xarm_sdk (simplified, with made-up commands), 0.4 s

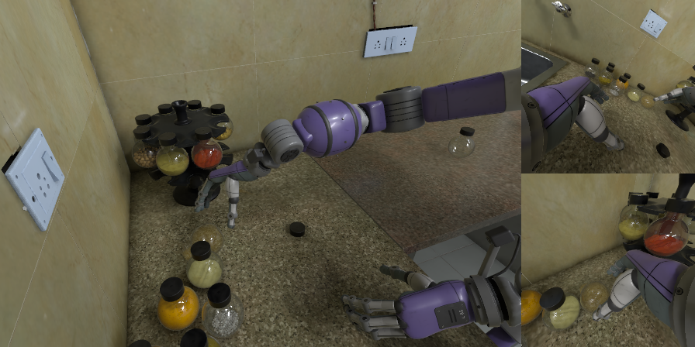R 688 -434 95, 42 30 -86, 57 -82 -1, 83, tips 15 0 126, 21 96 127, 4 101 126, -12 100 122. L 488 -158 97, 26 -82 -51, -95 -30 0, 86, tips 15 4 124, 21 -97 126, 4 -98 125, -12 -98 122. Camera 743 64 534, -26 -78 -56, -94 34 -4
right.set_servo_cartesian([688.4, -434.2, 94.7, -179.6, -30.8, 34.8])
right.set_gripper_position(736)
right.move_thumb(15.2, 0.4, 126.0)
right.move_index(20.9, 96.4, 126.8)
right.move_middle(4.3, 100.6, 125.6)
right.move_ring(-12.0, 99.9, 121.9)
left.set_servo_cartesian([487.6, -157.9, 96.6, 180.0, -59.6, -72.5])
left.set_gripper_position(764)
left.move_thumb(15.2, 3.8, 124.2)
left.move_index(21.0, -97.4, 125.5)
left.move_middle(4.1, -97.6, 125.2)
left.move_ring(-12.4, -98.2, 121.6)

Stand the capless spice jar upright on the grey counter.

right.set_servo_cartesian([712.0, -423.8, 54.0, -180.1, -30.2, 35.1])
right.set_gripper_position(793)
right.move_thumb(15.2, -6.1, 124.6)
right.move_index(20.8, 98.9, 125.2)
right.move_middle(4.3, 99.6, 125.6)
right.move_ring(-12.0, 99.6, 121.9)
left.set_servo_cartesian([487.5, -157.9, 96.7, 180.0, -59.7, -72.5])
left.set_gripper_position(765)
left.move_thumb(15.3, 4.1, 124.2)
left.move_index(21.0, -97.5, 124.9)
left.move_middle(4.1, -97.7, 125.2)
left.move_ring(-12.4, -97.7, 121.6)
